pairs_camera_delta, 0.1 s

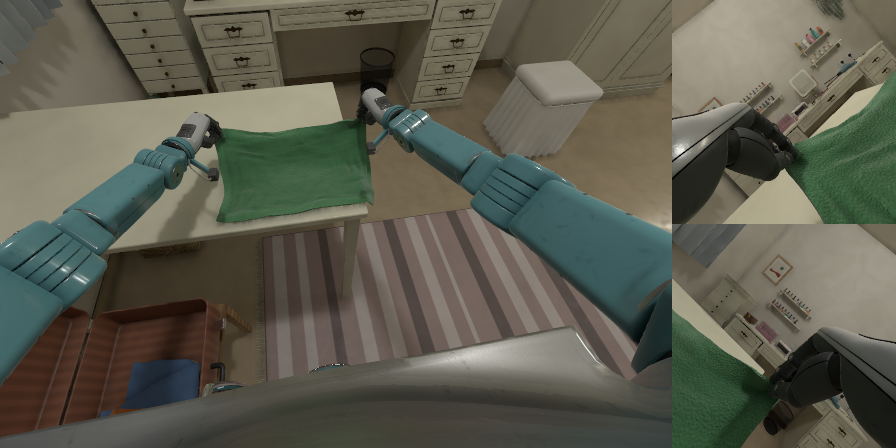R 72 -296 766, -24 -4 97, -32 -94 -12, 0, tips 15 38 125, 21 50 126, 4 47 124. L -313 -227 734, 6 -9 99, -7 99 9, 0, tips 15 -51 120, 22 -54 124, 3 -52 123. Base. Head -10 58. Camera 1391, 0 -53 -85

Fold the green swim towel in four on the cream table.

R: position x=+0 y=+7 z=-1 rotation rx=+0.0 ry=-0.7 rz=-0.2 thumb thumb_x=+5 thumb_y=+40 thumb_z=-22 index index_x=-4 index_y=-29 index_z=-16 middle middle_x=+2 middle_y=-10 middle_z=-6 | L: position x=-1 y=+7 z=-1 rotation rx=+0.0 ry=-0.2 rz=+0.7 thumb thumb_x=+5 thumb_y=-24 thumb_z=-15 index index_x=-3 index_y=+23 index_z=-12 middle middle_x=+2 middle_y=+8 middle_z=-4 | base forward=+0 left=+0 turn_left=+0.0 | head pan=+0.0 tilt=-0.1
